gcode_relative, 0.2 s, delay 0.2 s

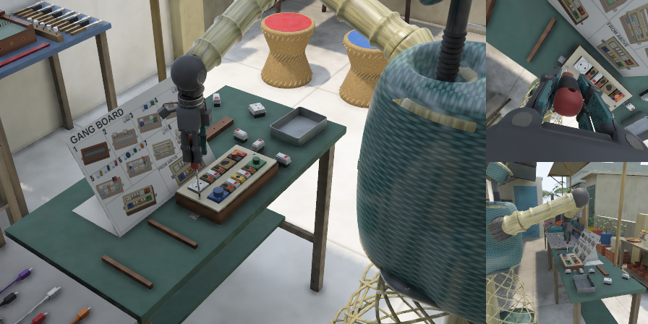R 625 76 1005, 0 1 -100, 26 -97 -1, 30. Base. Camera -110 1146 1905, 39 -71 -59, -88 -47 -2

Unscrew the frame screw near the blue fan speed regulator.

G91 G1 X-0.5 Y-0.6 Z0.4 A-0.2 B0.1 C18.0 S0.0
